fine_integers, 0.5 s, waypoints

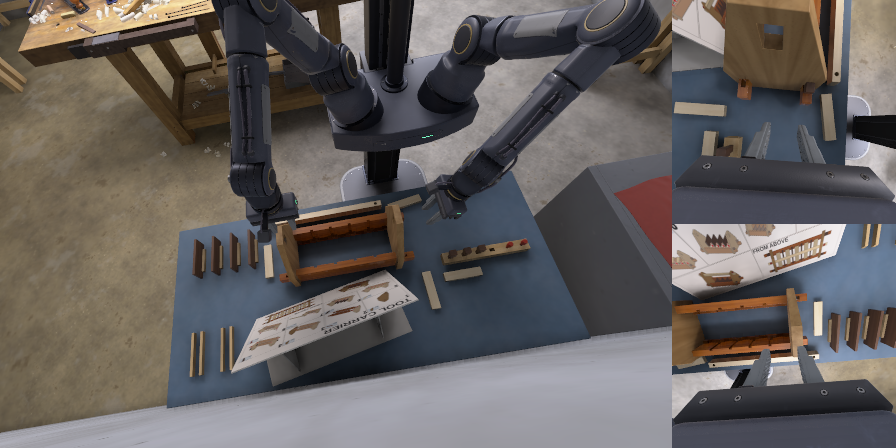R 443 -398 242, 0 0 -100, -1 -100 0, 38. L 428 0 124, -1 -39 -92, -100 0 0, 38. Base. Camera 794 -241 947, -43 -3 -90, 15 98 -10
44316,-39807,24233,-31377,98,-41,3793,42848,40,12385,19964,-20047,3996,3781,0,0,0

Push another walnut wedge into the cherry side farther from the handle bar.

44326,-39820,24228,-31377,99,-40,3793,53686,7095,9219,20303,-20322,3642,3781,-2,1,2
